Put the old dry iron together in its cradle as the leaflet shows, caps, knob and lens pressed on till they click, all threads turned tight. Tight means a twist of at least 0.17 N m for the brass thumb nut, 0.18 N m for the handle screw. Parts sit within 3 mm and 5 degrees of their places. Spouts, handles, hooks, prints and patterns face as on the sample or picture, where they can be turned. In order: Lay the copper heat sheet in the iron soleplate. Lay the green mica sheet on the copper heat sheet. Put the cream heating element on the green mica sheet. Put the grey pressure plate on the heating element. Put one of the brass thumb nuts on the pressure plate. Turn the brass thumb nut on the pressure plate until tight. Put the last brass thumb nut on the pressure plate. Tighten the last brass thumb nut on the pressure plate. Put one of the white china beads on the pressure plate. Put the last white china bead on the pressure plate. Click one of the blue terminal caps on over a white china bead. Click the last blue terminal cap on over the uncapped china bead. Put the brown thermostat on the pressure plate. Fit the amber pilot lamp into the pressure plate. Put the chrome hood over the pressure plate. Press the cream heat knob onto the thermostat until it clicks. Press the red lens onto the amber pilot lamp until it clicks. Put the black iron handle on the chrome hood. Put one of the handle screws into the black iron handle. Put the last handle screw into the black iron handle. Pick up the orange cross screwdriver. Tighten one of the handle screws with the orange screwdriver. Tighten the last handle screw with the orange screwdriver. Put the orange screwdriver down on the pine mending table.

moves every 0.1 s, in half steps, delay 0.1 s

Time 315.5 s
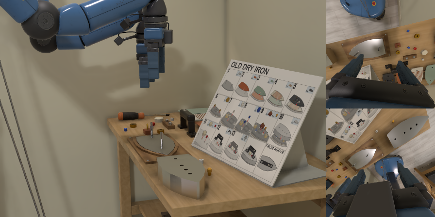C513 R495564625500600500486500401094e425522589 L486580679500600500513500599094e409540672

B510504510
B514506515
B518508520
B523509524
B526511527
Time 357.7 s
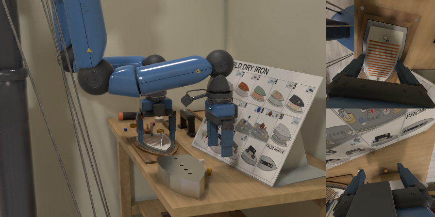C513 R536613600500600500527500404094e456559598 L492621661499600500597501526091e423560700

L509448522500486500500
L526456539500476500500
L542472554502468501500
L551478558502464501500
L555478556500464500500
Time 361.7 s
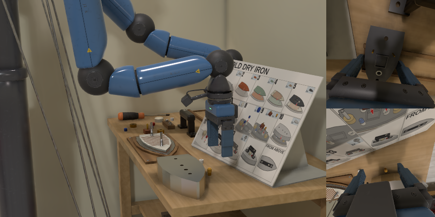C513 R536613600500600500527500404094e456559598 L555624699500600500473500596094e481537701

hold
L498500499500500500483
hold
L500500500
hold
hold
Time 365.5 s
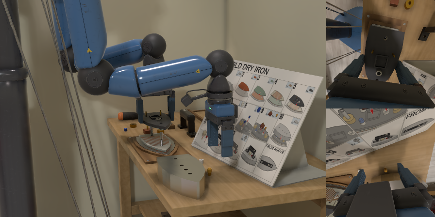C513 R536613600500600500527500404094e456559598 L492608661500600500596500526087e423560700

hold
hold
hold
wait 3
L500496500
L500498500
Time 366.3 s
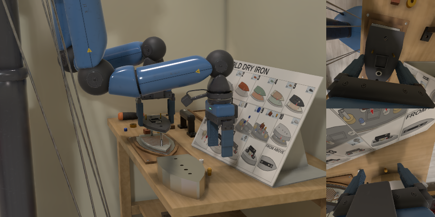C513 R536613600500600500527500404094e456559598 L492608661500600500596500527087e423560700

L500500500
L500502500
L500502500
L499502502
L499502502
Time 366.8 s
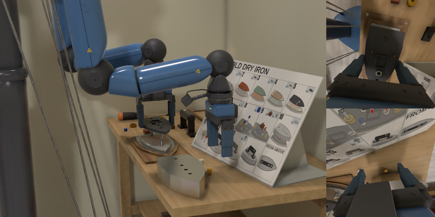C513 R536613600500600500527500404094e456559598 L493610661500600500596500527087e423560700

L498502499
hold
L500496500
hold
hold
hold
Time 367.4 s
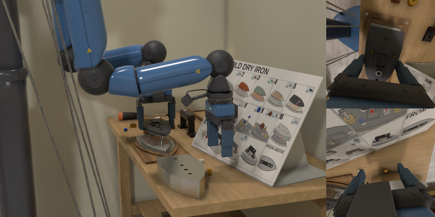C513 R536613600500600500527500404094e456559598 L493611661500600500596500527087e423560700

L498500499
L498506499
L499516502
L500524500
L500528500
L500524500
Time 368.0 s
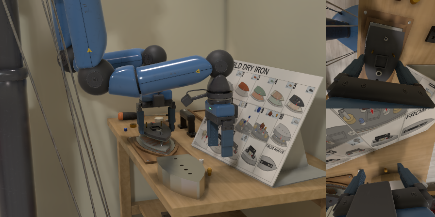C513 R536613600500600500527500404094e456559598 L492616661500600500596500527087e423560700

L499516502
L497514500500500500510
L498506499500500500504
hold
hold
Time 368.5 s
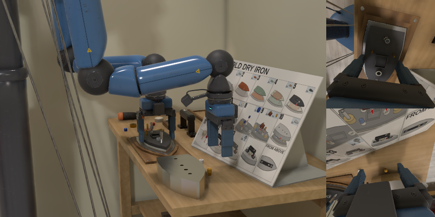C513 R536613600500600500527500404094e456559598 L493621661500600500596500527094e423560700

hold
hold
hold
hold
R500494500 L500494500
R500482500e500484500 L500482500e500484500
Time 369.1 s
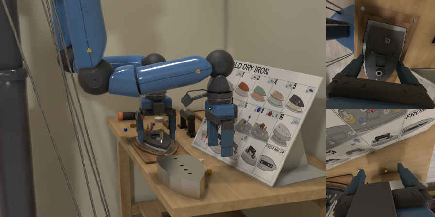C513 R536613600500600500527500404094e456559598 L492621661500600500596500527091e423560700

R500466500e500466500 L500466500e500466500
R500454500e500458500 L500454500e500458500
R500450500e500460500 L500450500e500460500
R500456500e500460500 L500456500e500460500
R500460500e500460500 L500460500e500460500
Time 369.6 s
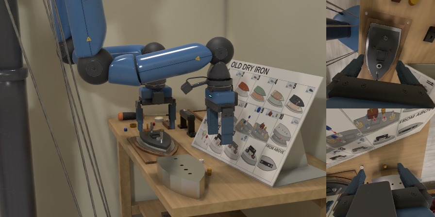C513 R536603600500600500527500404094e457551598 L492611661500600500596500527091e423552700

R500464500e500460500 L500464500e500460500
R500474500e497462500 L500474500e500462500
hold
hold
hold
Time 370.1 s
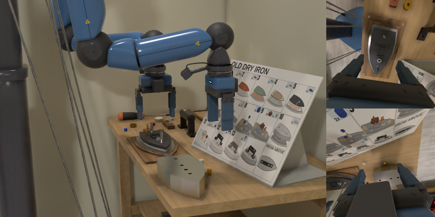C513 R536595600500600500527500404094e456542598 L492604661500600500596500527091e423542700

hold
R500498500
L498500503
L494502515
L487504530500494500500
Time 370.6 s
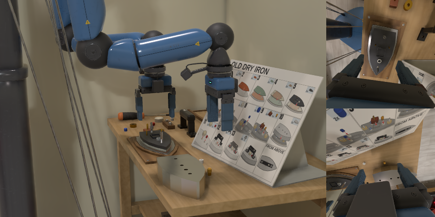C513 R536595600500600500527500404094e456542598 L492604662500600500596500527091e423542700

L480506553500484500500
L474510571500474500500
L470512580500468500500
L469514584501464498460
L468514586501464498460
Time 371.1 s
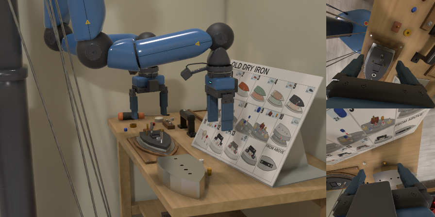C513 R536595600500600500527500404094e456542598 L486606679500600500588500547091e412542705

L469512584500464500460
L469512584502464501500
L469514584503464500460
L469514584501464498470
L468516586500464500500
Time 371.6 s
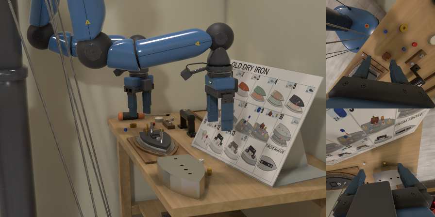C513 R536595600500600500527500404094e456542598 L477610703500600500567500574051e399540702

L468518586502464501500
L472520584502466501500
L477524578503472500500
L485528564503478500500
L496528535
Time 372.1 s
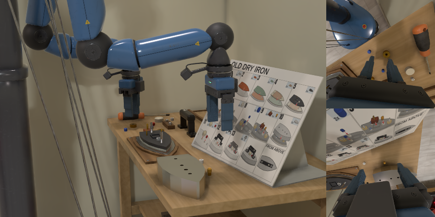C513 R536595600500600500527500404094e456542598 L469616725500600499541500591037e398539692

L505522514502498501500
hold
hold
hold
L500500500
hold
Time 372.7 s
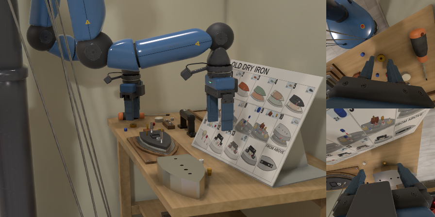C513 R536595600500600500527500404094e456542598 L469620728500600500539500592037e401540692

hold
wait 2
L500506500
L502512501
L502520501
L502526501
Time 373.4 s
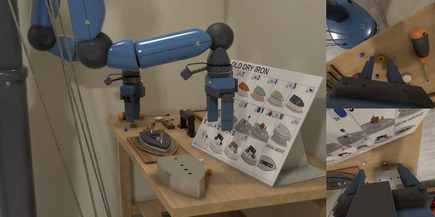C513 R536595600500600500527500404094e456542598 L470623728500600500539500592037e402540693

L500522500500498500500
L499514502
L500508500
hold
hold
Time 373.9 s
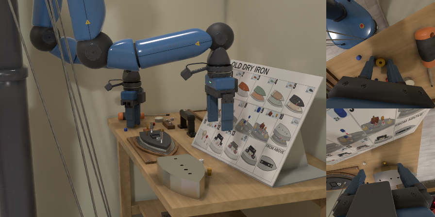C513 R536595600500600500527500404094e456542598 L470627728500600500538500593037e403541693

L500498500500500500463
hold
hold
hold
hold
hold
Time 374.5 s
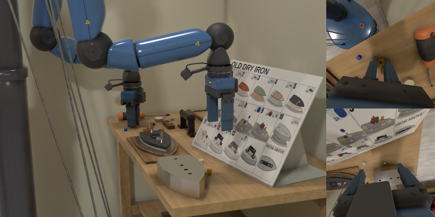C513 R536595600500600500527500404094e456542598 L470626728500600500538500593022e403541693

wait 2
L498488499
L501474496
L508462473500492500500
L516456449500480500500
L522456431500472500500
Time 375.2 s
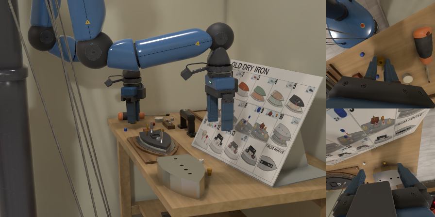C513 R536595600500600500527500404094e456542598 L471621726500600500535500594022e401540693

L525458421498466499500
L526460419498464499500
L527460418497464500500
L528462416497464500500
L528464416498462499500
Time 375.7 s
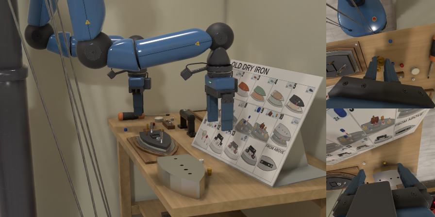C513 R536595600500600500527500404094e456542598 L477610705500600501505499600022e398540701

L529466414498462499500
L530468417499464502500
L531472423499470502500
L528480433498476499500
L521498458498486499500
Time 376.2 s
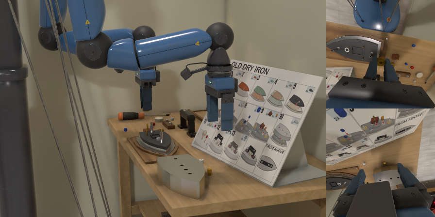C513 R536595600500600500527500404094e456542598 L485601682500600501472499596022e409542705

L515510484
L508508496
hold
L500500500
hold
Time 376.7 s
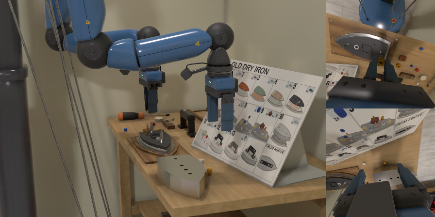C513 R536595600500600500527500404094e456542598 L488602677500600500466500594022e413542704

hold
hold
hold
L500508500
L500518500
L500524500
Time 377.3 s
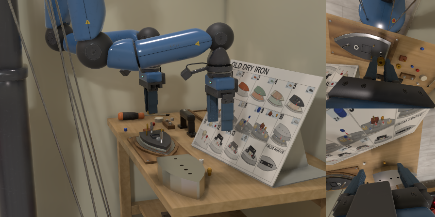C513 R536595600500600500527500404094e456542598 L488603676500600500466500594022e413542704

L500526500
L500522500
L500516500
L500512500
L500508500
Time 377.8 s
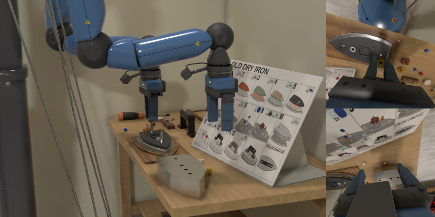C513 R536595600500600500527500404094e456542598 L489609677500600500466500594022e414542704

L500506500
L500506500
hold
hold
L498504499
L498502499
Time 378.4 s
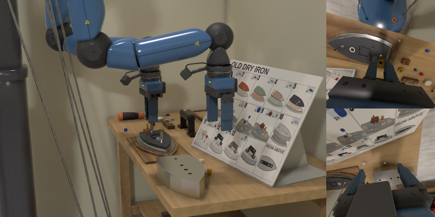C513 R536595600500600500527500404094e456542598 L489610677500600500466500594022e414542704

L500500500
hold
L500500503
hold
L497500500
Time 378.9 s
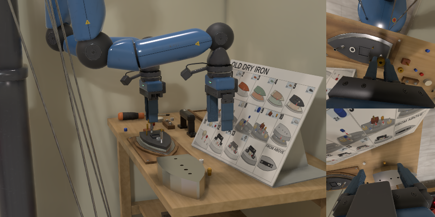C513 R536595600500600500527500404094e456542598 L489610677500600500466500594022e414542704

hold
L498500499
L500500497
hold
L501500498
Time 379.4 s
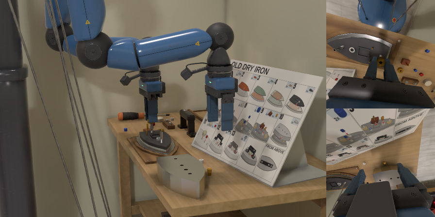C513 R536595600500600500527500404094e456542598 L488610677500600500466500594022e413542704

L501502498
L500504500
hold
hold
hold
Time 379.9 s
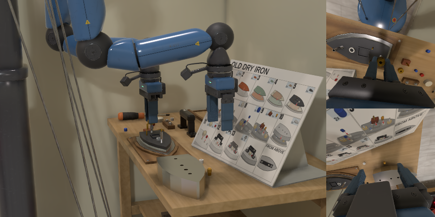C513 R536595600500600500527500404094e456542598 L488610677500600500466500594022e414542704

L500506500
L500514500
L500524500
L500530500
L500524500
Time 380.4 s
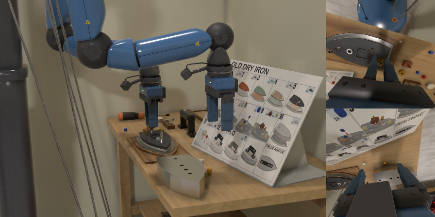C513 R536595600500600500527500404094e456542598 L488615677500600500466500594022e414542704

L500516500
hold
hold
hold
L500504500500530500500
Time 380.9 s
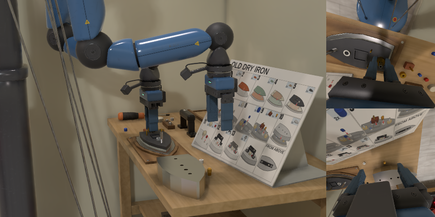C513 R536595600500600500527500404094e456542598 L488617677500600500466500594022e415542704

L500504500500560500500
L500506500500582500500
L500506500500594500500
L500506500500600500500
L500506500500600500500
